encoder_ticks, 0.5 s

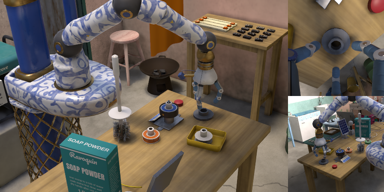R joints -1 52 39 89 -37 53 -42, 527 234 898, 0 1 -100, -8 100 1, 70, tips 0 -43 147, 37 22 147, -38 22 147. Torso joints 575. Base. Camera 1115 -973 1715, -51 70 -51, 82 57 -5
2041,2638,2492,3060,1622,2647,1565,70,0,-43,147,37,22,147,-38,22,147,575,0,0,2048

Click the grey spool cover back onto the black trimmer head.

2025,2678,2463,3062,1599,2603,1579,49,0,-31,147,28,17,147,-28,16,147,575,0,0,2048
